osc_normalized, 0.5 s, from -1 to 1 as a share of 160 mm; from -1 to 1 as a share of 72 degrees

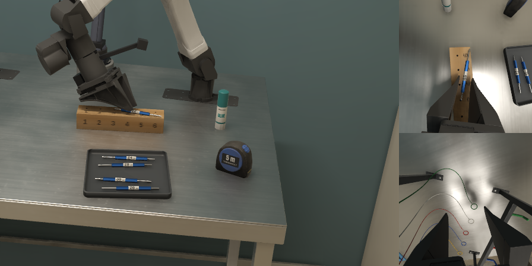R 308 -299 977, -5 -3 -100, 4 100 -3, 75. L 297 154 911, 8 51 -85, 99 -11 2, 25. Camera 1689 395 1531, -90 -5 -43, -10 99 9

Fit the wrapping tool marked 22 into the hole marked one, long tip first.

[0.000, 0.000, 0.000, 0.000, 0.000, 0.000, -1.00, 0.001, 0.021, -0.044, 0.010, 0.011, 0.012, 0.48]
